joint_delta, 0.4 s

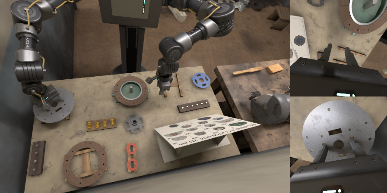R joints 98 26 -122 53 -71 23 -108, 655 -374 84, 0 0 -100, 73 -68 0, 71. L joints 110 23 -116 97 -70 16 -95, 550 199 152, 0 0 -100, -98 -22 0, 43. Torso joints 758. Base. Camera 976 64 878, -45 7 -89, -4 100 9

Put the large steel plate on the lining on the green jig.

R541492562716481431793490 L502501501502499500501500 T499 B500500500
